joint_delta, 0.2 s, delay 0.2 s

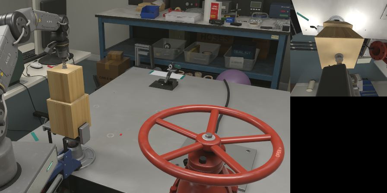R joints -97 51 -15 55 9 74 -3, 71 630 481, 4 3 -100, 100 -4 4, 0. Torso joints 532. Base. Camera 561 -674 953, -9 91 -41, 99 10 0

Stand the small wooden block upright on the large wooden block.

R500500500501500500500540 B500500500
